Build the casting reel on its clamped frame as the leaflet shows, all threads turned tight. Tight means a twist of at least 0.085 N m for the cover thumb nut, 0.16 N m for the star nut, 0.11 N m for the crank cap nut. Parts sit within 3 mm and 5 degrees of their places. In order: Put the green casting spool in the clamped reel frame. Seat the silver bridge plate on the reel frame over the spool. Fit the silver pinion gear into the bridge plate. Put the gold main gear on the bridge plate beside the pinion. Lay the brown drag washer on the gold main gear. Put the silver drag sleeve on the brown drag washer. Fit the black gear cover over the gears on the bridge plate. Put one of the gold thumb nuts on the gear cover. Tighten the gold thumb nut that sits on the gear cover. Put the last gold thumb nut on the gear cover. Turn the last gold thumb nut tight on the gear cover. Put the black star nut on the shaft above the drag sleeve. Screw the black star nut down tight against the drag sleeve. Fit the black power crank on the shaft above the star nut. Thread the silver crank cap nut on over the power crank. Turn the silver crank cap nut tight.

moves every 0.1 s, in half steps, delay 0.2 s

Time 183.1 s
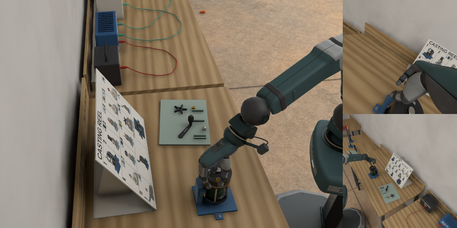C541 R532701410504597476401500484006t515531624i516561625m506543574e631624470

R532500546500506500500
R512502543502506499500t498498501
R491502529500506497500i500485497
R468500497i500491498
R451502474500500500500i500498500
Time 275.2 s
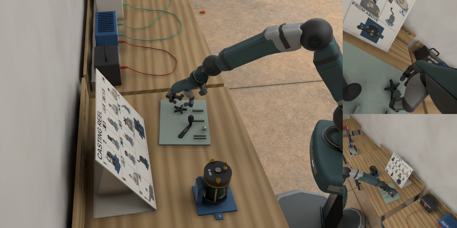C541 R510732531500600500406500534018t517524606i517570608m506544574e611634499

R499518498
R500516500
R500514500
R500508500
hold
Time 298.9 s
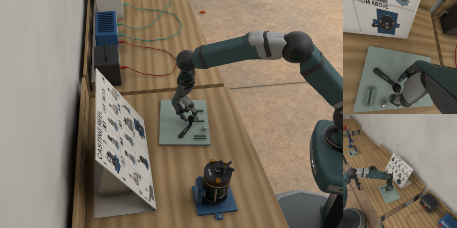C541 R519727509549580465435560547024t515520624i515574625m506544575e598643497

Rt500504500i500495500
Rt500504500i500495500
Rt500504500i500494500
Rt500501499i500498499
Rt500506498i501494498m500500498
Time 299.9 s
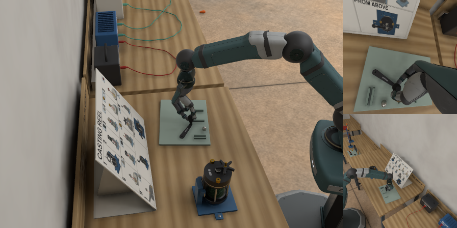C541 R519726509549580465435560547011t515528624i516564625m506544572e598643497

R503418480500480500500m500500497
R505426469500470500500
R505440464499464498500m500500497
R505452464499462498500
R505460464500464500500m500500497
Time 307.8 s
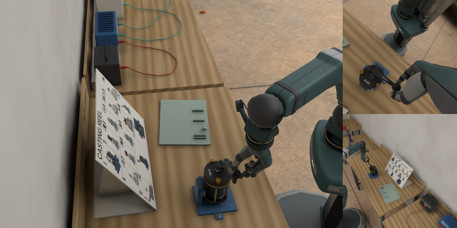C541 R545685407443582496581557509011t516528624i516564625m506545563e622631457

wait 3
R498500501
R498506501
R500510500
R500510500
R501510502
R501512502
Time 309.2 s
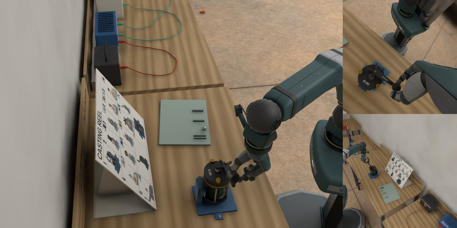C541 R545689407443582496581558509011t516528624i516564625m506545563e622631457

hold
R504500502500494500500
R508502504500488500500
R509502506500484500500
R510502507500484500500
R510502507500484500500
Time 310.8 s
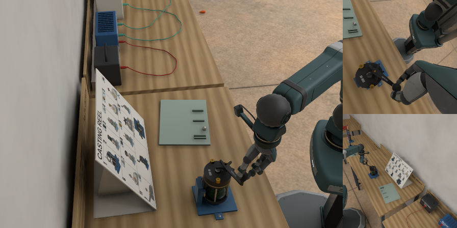C541 R551690409448582475573558536012t515528624i516564625m506545563e629626463

hold
R500500500500500500500t503512498i501490497
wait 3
Rt502507498i501494498
Rt500501500i500499500
R498502501502500499500t500498500i500502500
Rt500497500i500504500
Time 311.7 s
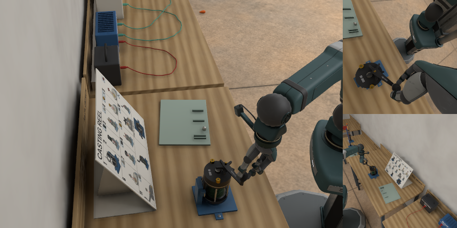C541 R551690410448582475573558536012t516527625i516563625m506545563e630626463

Rt500493500i500509500m500500502
Rt500492499i500509500m500499506
Rt500495499m500498507
Rt500499500m500499507
R501490502m500500506
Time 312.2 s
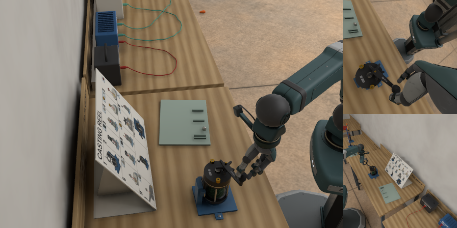C541 R551690410448582475573557537023t515520625i515572625m506544565e629626463

R501466502
R500448503498504501500
R498448511495514506500
R498458521490522513500m500500501
R500474527488528517500
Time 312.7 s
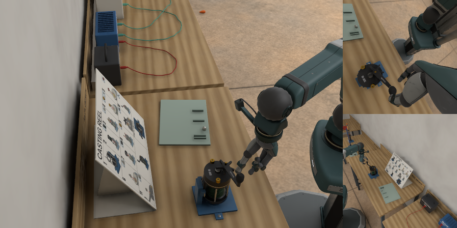C541 R551684410448582476574558536025t515519625i516574625m506543573e630626463

R499488528486532515500
R496494528486532515500
R496496528484532515500
R499498528485532514500
R497498530484532512500
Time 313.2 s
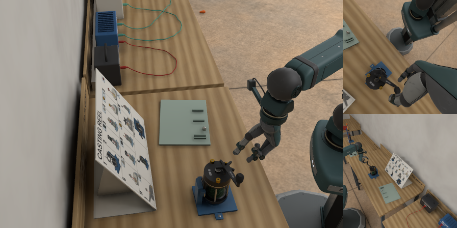C541 R550677417432571483571570509025t515519625i516574625m506543574e638622471

R496500528484532512500
R496500528482530513500
R496500528481530511500
R494502529483532510500
R494502529482532509500
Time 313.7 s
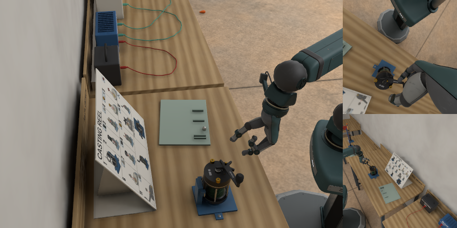C541 R548677425420560495560577478025t515519625i516574625m506543574e648620478

R496502528482532509500
R496502528480532507500
R494502529480532507500
R493504530480530507500
R493504530480530507500
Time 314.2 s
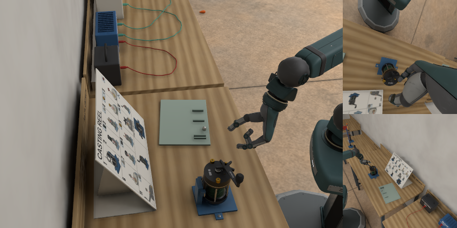C541 R547677433416554510542575448025t515519625i516574625m506543574e655619483

R494504529479532505500
R493504530479532505500
R493504530479532505500
R494504532478532504500
R494506532480530503500
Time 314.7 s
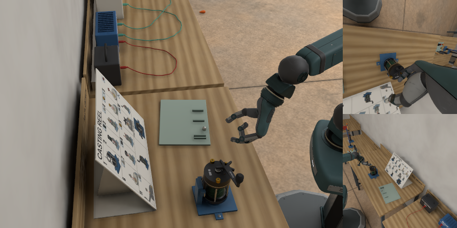C541 R545678442418552524519564426025t515519625i516574625m506543574e660619485

R491504532480530503500
R491506532478530501500
R492506533478532501500
R492506533478532501500
R491506529481526501500
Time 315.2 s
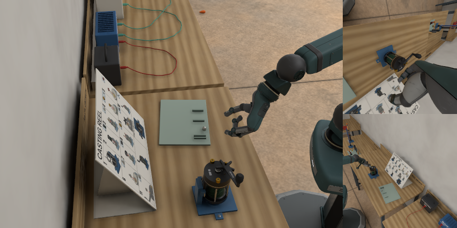C541 R543679450426556536493548412025t515519625i516574625m506543574e664620486

R496504515490514500500
R499500506
hold
hold
R496504515491512502500
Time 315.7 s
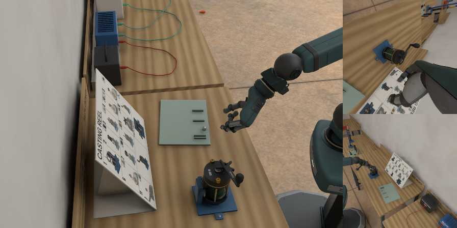C541 R542681456433561542477536410025t515519625i516574625m506543574e665620486

R493508528481526501500
R492508533477530499500
R492508533477530499500
R491508534476532498500
R489510536478532497500
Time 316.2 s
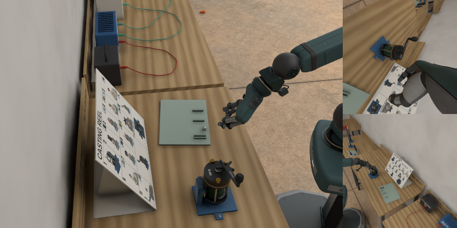C541 R541682461439566544463526411025t515519625i516574625m506543574e665620486

R489510536479530498500
R492512536479530498500
R492512536478530497500
R490512537478530497500
R490512537478530497500
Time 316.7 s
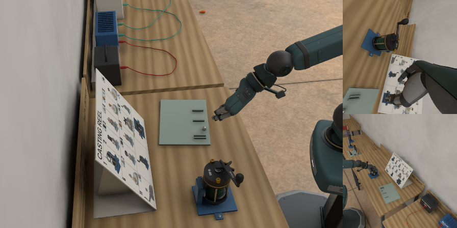C541 R540685470454577544439508422025t515519625i516574625m506543574e664620484

R492514536479530495500
R492514536479530495500
R490516537479532495500
R490518537478532494500
R490520537478532494500
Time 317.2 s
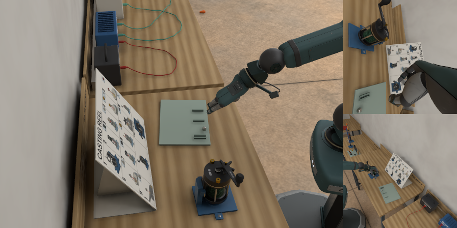C541 R538690479469587538419497442025t515519625i516574625m506543574e661619483

R493520538479530495500
R493520538479530495500
R493524538481530494500
R490528537480532493500
R490530537480532493500
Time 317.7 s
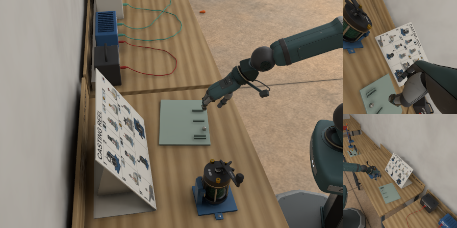C541 R536695488484595526405492470025t515519625i516574625m506543574e655619483

R493534538481532494500
R493542538481532494500
R493550538481530494500
R493566535484528495500
R494576529486524495500
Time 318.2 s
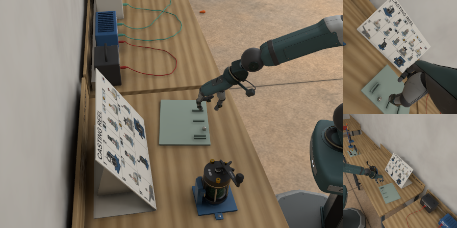C541 R534705496495599510400495500025t515519625i516574625m506543574e646620484

R499570518492514496500
R500554507497506500500
R501528504
R501510502
hold
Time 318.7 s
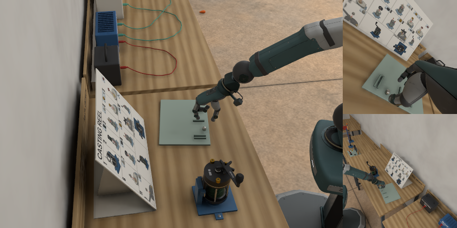C541 R533722502500600500402500518025t515519625i516574625m506543574e635622487

hold
hold
Rt500506500i500496500
hold
Ri500496500
Rt500505500i500496500
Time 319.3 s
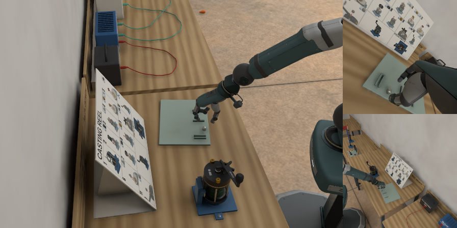C541 R533723502500600500402500518021t515522625i516572625m506543574e635622487

hold
Ri500496500
Rt500503499m500500499
Rt500501500m499500500
R500512500t500504499i500497499m500500499
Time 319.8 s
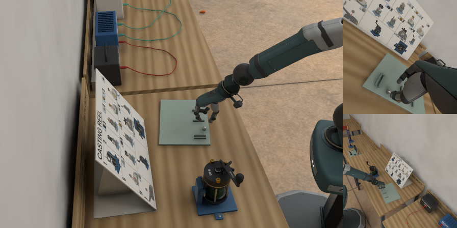C541 R533723502500600500402500518013t516528625i516567625m507543574e635622487

R500534500t499499500i499501500m500500501
R500548500i499500500
R498546501
R500532500
hold
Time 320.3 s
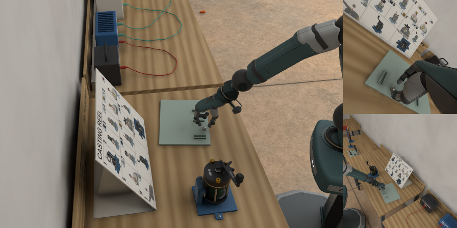C541 R533731502500600500402500518011t515529624i515566625m506543574e631623488

hold
R500500500
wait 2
Rt500504500i500496500
hold
Rt500504500
Rt500504500i500496500
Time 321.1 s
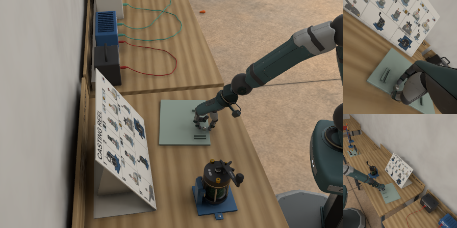C541 R533733502500600500402500518011t515529624i515565625m506543575e629624488

Rt500498500i500496500
Ri500496500
Rt500502499i500499499m500500499
Rt501508498i501495498m500500497
R500490500
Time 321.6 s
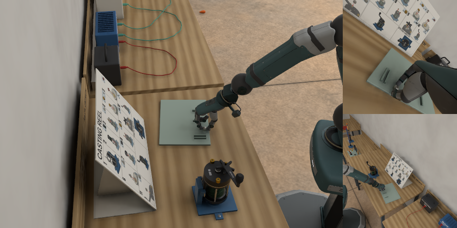C541 R533733502500600500402500518006t515531624i516560625m506543575e629624488

R500472500i501495499m500500497
R501448494501498502500t500505499m500500497
R502426489501498504500m500500497
R505410476503496510500m500500497
R507406462503492518500i501494498m500500497
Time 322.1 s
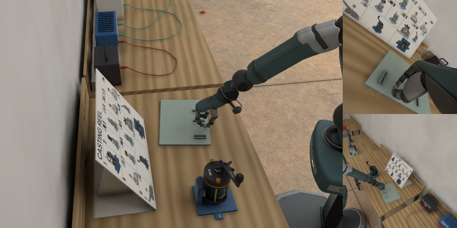C541 R533728502499600500402499518003t515533624i516559625m506544571e632623487

R510410446502488523500
R512418432503484528500m500500497
R510424420501482529500
R510434413500480527500
R511444407499478523500
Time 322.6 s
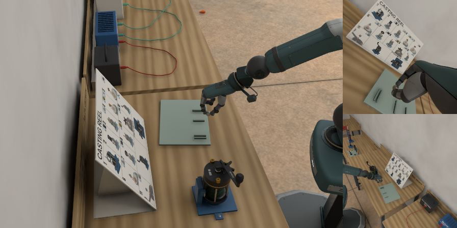C541 R534703490481598502402481508003t515533624i516559625m507544567e652619483

R512452402499476516500
R511460397499476508500
R509464391498476501500
R508472390500474490500
R507478388503474480500
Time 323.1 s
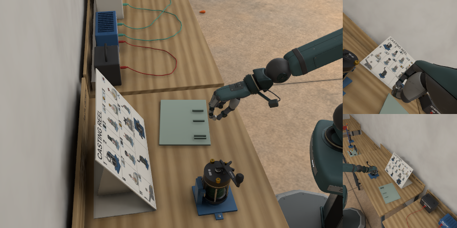C541 R537688466464593496408463489003t515533624i516559625m507544565e664620484

R506486394505476474500
R505494402509480471500
R503502410509482471500
R502512419510484470500
R504524438509488476500
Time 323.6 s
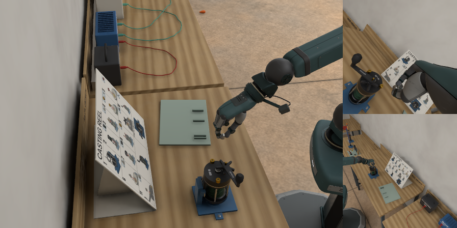C541 R539683439482598494408481467003t515533624i516559625m507544565e656619483

R503534460505494486500
R503530480502498493500
R501516492500498497500
hold
hold
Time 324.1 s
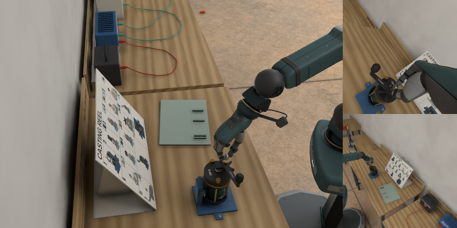C541 R540688426499600500409499458003t515533624i516559625m507544565e644620478

hold
hold
R501508502498502501500
R502514503
R501514502
R500510500
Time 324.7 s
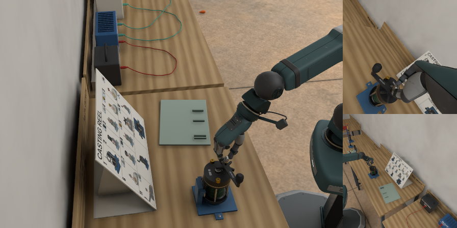C541 R540690425500600500409500458003t515533624i516559625m507544565e644620477

R500508500
R500508500
hold
hold
hold
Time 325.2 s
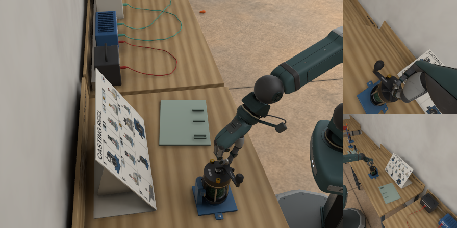C541 R540693425499600499409499459003t515533624i516559625m507544565e643620477

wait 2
Rt500503499i500498499
Rt500499500i500499500
R511500514500502500500i500501500
R526504538502504499500
R523504541502504499500
R497502520502504499500
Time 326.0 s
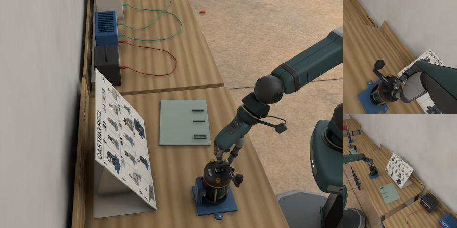C541 R541694426499600499409499459005t515532624i516562626m507544565e644620478

R470500487500500500500m500500502
R460502460500496500500i499501500m500498503
R469500448500492500500t500499500m500498504
R484500445500490500500i499502500m500498504
R501500454500492500500m500500502
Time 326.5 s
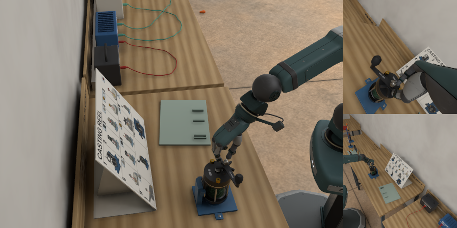C541 R538694427500600500408500460005t515532624i516560625m507543567e642621477

R518500474498496501500t511515499m500500502
R530500507t509520498m500501501
R538500541500504500500t503508499m500501502
R533498555500508500500t499500500
R518500554500510500500m500501502
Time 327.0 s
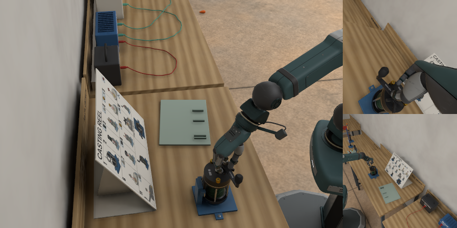C541 R540694420500600500411500455005t516532624i515563625m507542571e641621476

R497502547502510499500i500493499
R483500528i501485498m499501502
R468500491500500500500i501491498
R460502460500496500500i500498500
R466500448500492500500t500499500i500501500
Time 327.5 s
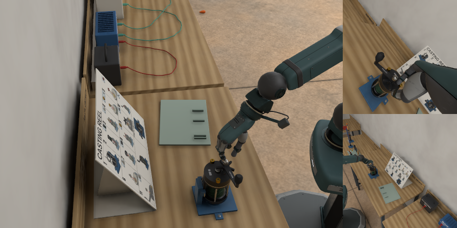C541 R543694431500600500408500461006t515532624i515563625m507543573e647620479

R484500445500490500500
R502500456500492500500t504506499i500501500
R517500475498496501500t511515499
R529500506t509520498
R540500540500504500500t503508499
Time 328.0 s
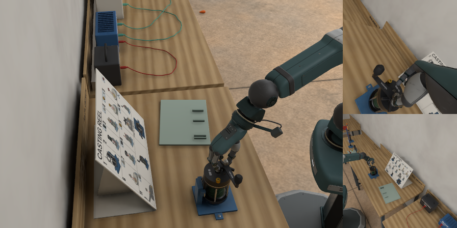C541 R537694421501600501411501455021t509517625i516562625m506544574e638622474

R533498555500508500500t499500500
R516500555500510500500
R497502547502510499500t498497500
R483500528i500485498
R468498491
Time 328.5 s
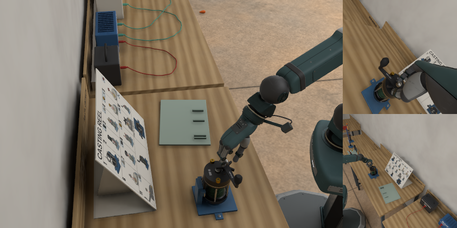C541 R544694428499600500409499459012t516533624i515575627m506544574e647620479

R459502461500496500500i500498500
R466502448500492500500i500501500
R484500445500490500500
R502500456498492501500t505507500
R519500476498496501500t512514499
